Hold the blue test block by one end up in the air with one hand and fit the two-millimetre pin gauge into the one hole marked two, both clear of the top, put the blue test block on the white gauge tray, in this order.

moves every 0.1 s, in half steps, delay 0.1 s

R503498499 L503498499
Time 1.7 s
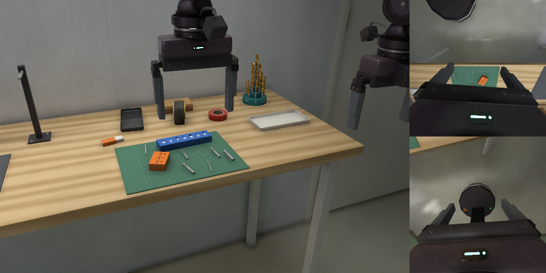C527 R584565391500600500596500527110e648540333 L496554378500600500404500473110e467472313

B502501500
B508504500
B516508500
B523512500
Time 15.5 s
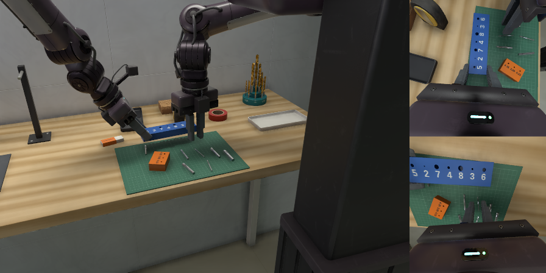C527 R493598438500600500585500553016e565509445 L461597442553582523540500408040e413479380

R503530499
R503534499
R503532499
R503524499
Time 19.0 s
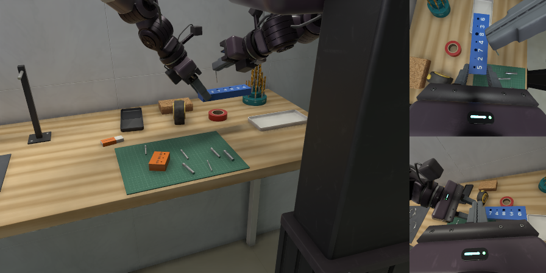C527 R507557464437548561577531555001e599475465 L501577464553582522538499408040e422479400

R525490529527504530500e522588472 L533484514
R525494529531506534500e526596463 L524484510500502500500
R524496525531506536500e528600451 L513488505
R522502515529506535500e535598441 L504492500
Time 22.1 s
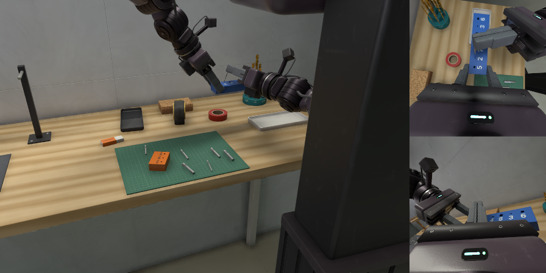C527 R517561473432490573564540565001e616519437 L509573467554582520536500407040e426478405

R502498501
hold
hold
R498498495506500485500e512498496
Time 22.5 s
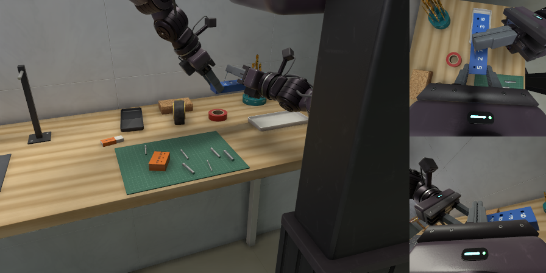C527 R516560473432490573564540565001e617520436 L509573467554582521536500407040e426478405

R492496493515500469500
R491496490516500466500
R490498492516500466500
R489500491518500466500
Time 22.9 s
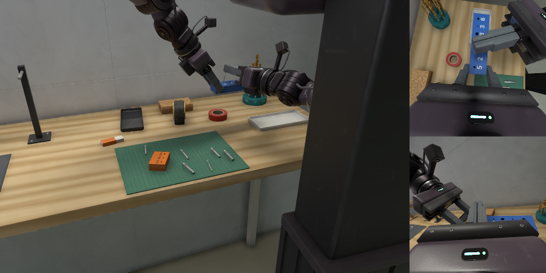C527 R514560472431497572570520568001e619519436 L509573467553582521536500407040e426478405

R490500492517500468500
R493502495510500480500
R497502497503500493500
hold
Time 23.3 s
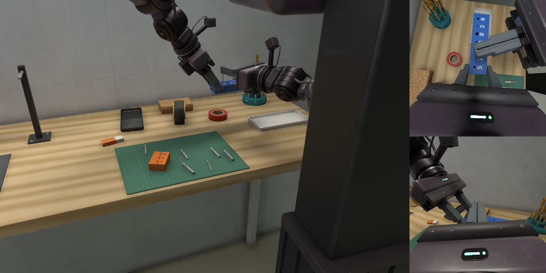C527 R512561471431503572572500569001e619517438 L508573468553582521537500407040e426478405

hold
R501500498
R501502498
R501504498
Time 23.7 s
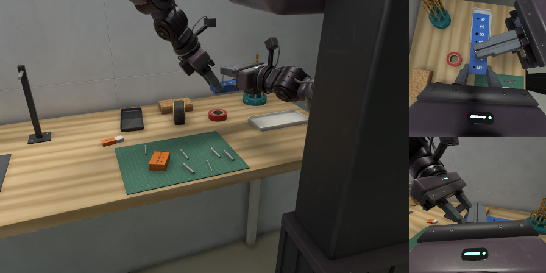C527 R512561471431504572572500569001e618517438 L508573467553582521537500407040e426478405

R501506498
R502506496
R502506496
R501504498
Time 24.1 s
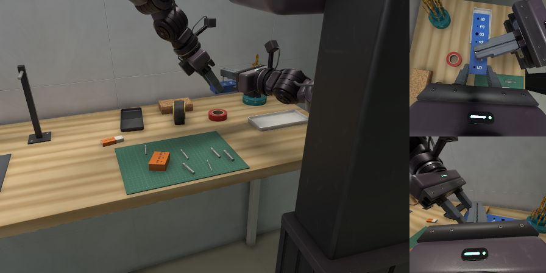C527 R512562471431504572572500569001e618518437 L508573467553582521537500407040e426478405

R500504500
hold
R501500498
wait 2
R501498498499500502519
hold
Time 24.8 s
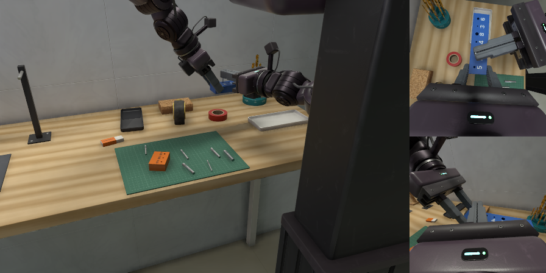C527 R512563471431504572572500569001e618519437 L508573467553582521537500407040e426478405

hold
R501500498
hold
hold
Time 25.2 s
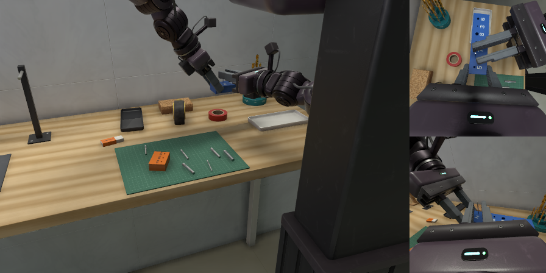C527 R512564471431503572572501569020e618519437 L508573467553582521537500407040e426478405

R507498492
R519496480
R537496467e534498479 L506498500
R557496461e551496469 L520498504
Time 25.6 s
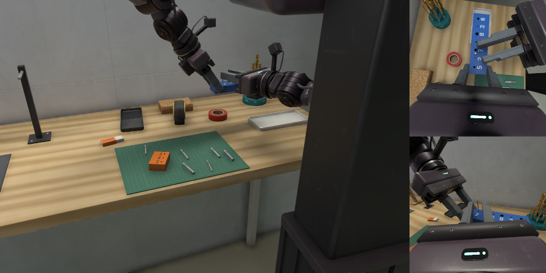C527 R515563469431504572572501569020e619519436 L508573468553582521537500407040e426478405

R573494458e564488464 L537502509
R586492464e575480459 L550506516
R593490473e577470460 L561512520
R594490482e575460459 L568522523
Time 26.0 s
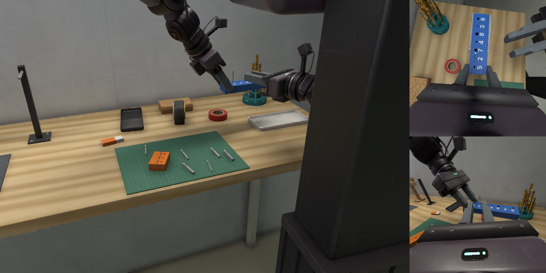C527 R532562460431504572572501569020e633516428 L517574471553582521537500407040e430480410

R580490489 L572530525
R561492494 L569536521501502498500
R536494497 L563544519501504498500
L555552518502504501500
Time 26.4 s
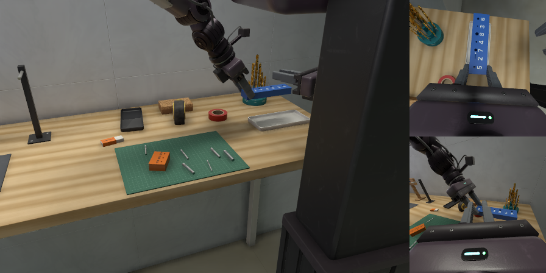C527 R548560459431504572572501569020e646507421 L533582476554582520535499406040e443486419

L546554514
L533548509
R499498497 L520540504501502498500
L509530499
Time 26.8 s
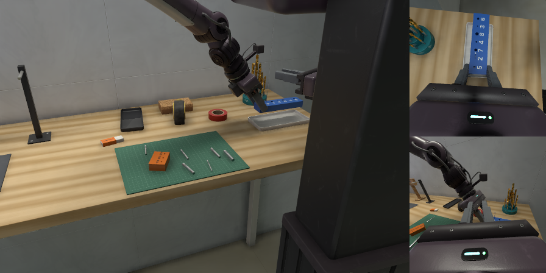C527 R549560459431503572572501569020e647507421 L543594479554582519534500406040e457494424

L503518499
L499506497
hold
hold
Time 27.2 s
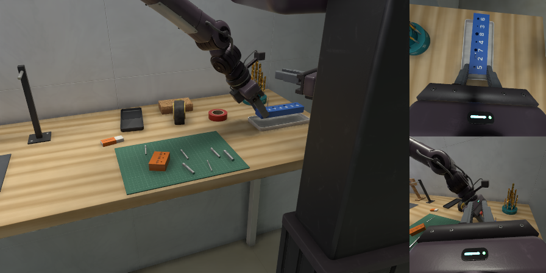C527 R549560459431503572572501569020e647506421 L544597480554582519533500406040e460497424

hold
hold
hold
R497500497
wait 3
L496512498500498500500
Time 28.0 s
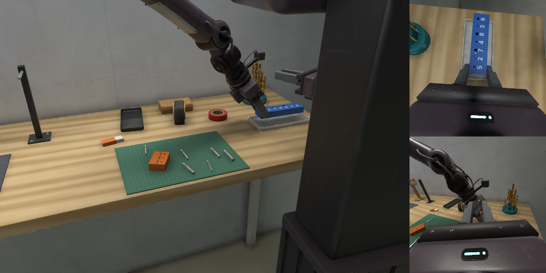C527 R549560458431503572572501569020e647507421 L544597480554582519533500406040e460497424

L496524500500496500500
L498526499
L499522497
L500516496
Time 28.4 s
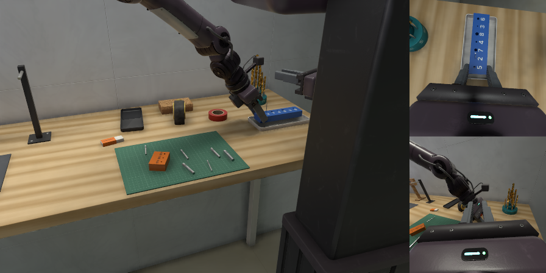C527 R549560458431503572572501569020e647507421 L543602480554582519535499406040e462500423

L497508497
hold
hold
L499500497
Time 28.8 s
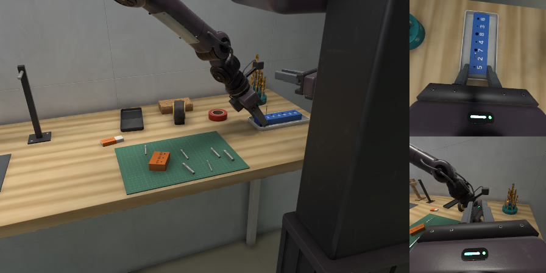C527 R549560458431503572572501569020e647507421 L543604480554582520535499406040e463501423

hold
L499500497500500500514
hold
hold
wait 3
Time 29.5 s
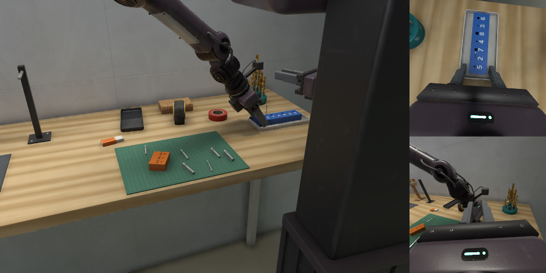C527 R549560458431503572572501569020e647507421 L543604480554582520535499406054e463501423

L499496497
L497486497
L495474496
L491456496
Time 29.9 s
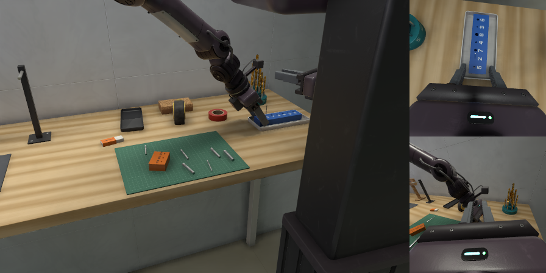C527 R549560458431503572572501569020e647507421 L543602480554582520535499406054e463501423

L490442494
L487432495
L486430492
L488440493
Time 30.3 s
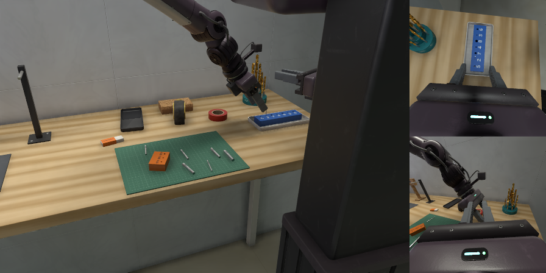C527 R549560458431503572572501569020e647507421 L541589479554582520535500406054e455494423

L491456494500500500500
L495478496
hold
hold
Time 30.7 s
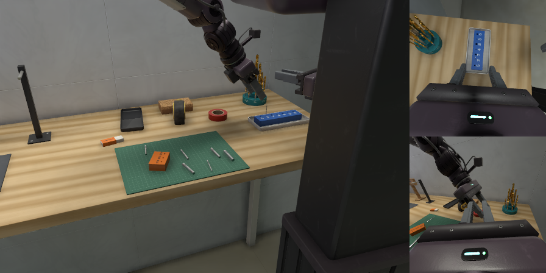C527 R549560458431503572572501569020e647507421 L539582478554582520535500406054e450488423

hold
L499498497
hold
hold
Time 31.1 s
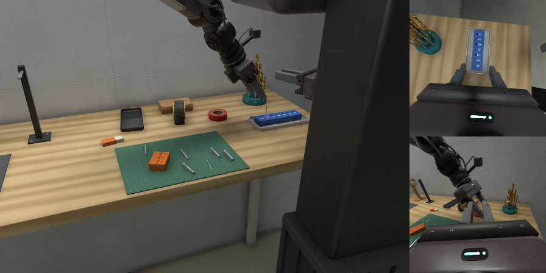C527 R549560458431503572572501569020e647507421 L539582478554582520535500406054e450488423

hold
hold
hold
hold
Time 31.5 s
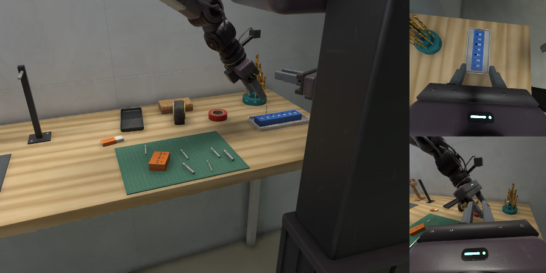C527 R549560458431503572572501569020e647507421 L539582478554582520535500406054e450488423

done
